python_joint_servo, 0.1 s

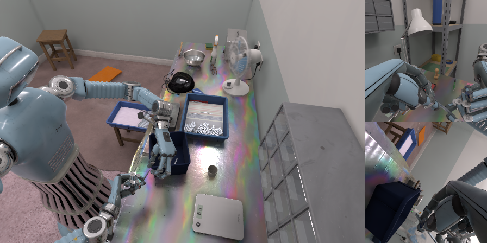R joints 49 76 -60 114 -19 30 1, 475 -51 196, 82 51 -25, -55 82 -13, 0, tips 18 77 125, 19 94 128, 6 64 80, -10 65 57, -22 63 51. L joints 56 49 -34 97 101 -58 10, 523 -14 247, -46 -41 -79, -65 76 -1, 19, tips 25 -74 128, 25 -100 127, 7 -119 127, -9 -63 65, -21 -61 57. Torso joints 346. Camera 685 -384 953, -10 67 -74, 99 17 3
right.servo_j([0.855, 1.326, -1.054, 1.993, -0.332, 0.530, 0.019])
right.gripper.move(0.000)
right.move_thumb(0.018, 0.077, 0.125)
right.move_index(0.019, 0.094, 0.128)
right.move_middle(0.006, 0.064, 0.080)
right.move_ring(-0.010, 0.065, 0.057)
right.move_little(-0.022, 0.063, 0.051)
left.servo_j([0.971, 0.851, -0.591, 1.700, 1.755, -1.017, 0.173])
left.gripper.move(0.019)
left.move_thumb(0.025, -0.074, 0.128)
left.move_index(0.025, -0.100, 0.127)
left.move_middle(0.007, -0.119, 0.127)
left.move_ring(-0.009, -0.063, 0.065)
left.move_little(-0.021, -0.061, 0.057)
torso.move(0.346)

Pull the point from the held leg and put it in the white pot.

right.move_thumb(0.015, 0.084, 0.122)
right.move_index(0.019, 0.085, 0.124)
right.move_middle(0.007, 0.064, 0.076)
right.move_ring(-0.011, 0.065, 0.057)
right.move_little(-0.021, 0.062, 0.051)
left.servo_j([0.971, 0.851, -0.591, 1.702, 1.755, -1.017, 0.173])
left.move_thumb(0.025, -0.073, 0.127)
left.move_index(0.025, -0.099, 0.128)
left.move_middle(0.007, -0.118, 0.127)
left.move_ring(-0.009, -0.063, 0.064)
left.move_little(-0.020, -0.061, 0.057)
